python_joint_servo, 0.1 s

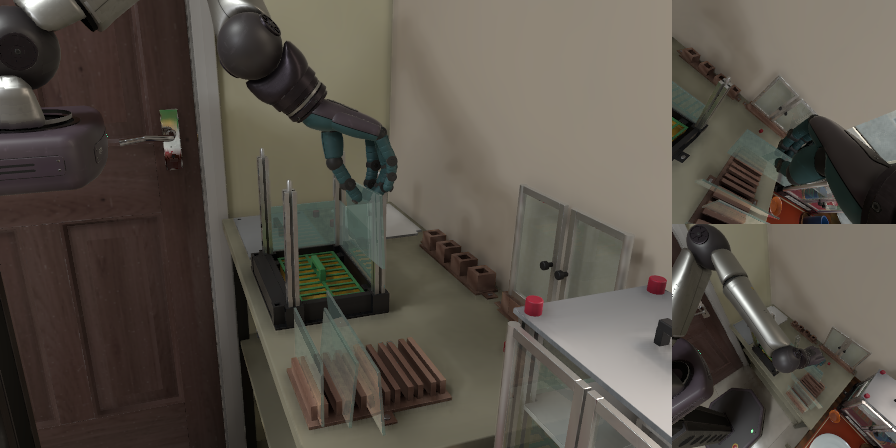R joints -14 57 -68 115 -63 -62 63, 496 -240 272, 12 -13 -98, 99 0 12, 0, tips 15 39 123, 22 55 125, 4 55 124, -13 57 122, -28 70 109. Torso joints 838. Base. Camera 245 -941 506, 27 90 -35, 96 -29 -1
arm.servo_j([-0.241, 0.996, -1.189, 2.014, -1.097, -1.080, 1.098])
arm.gripper.move(0.000)
arm.move_thumb(0.015, 0.039, 0.123)
arm.move_index(0.022, 0.055, 0.125)
arm.move_middle(0.004, 0.055, 0.124)
arm.move_ring(-0.013, 0.057, 0.122)
arm.move_little(-0.028, 0.070, 0.109)
torso.move(0.838)
base.move(0.000, 0.000, 0.000)

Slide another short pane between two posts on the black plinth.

arm.servo_j([-0.378, 0.921, -1.264, 2.070, -1.166, -1.035, 1.090])
arm.move_thumb(0.015, 0.046, 0.121)
arm.move_index(0.021, 0.053, 0.125)
arm.move_middle(0.004, 0.054, 0.124)
arm.move_little(-0.027, 0.070, 0.109)
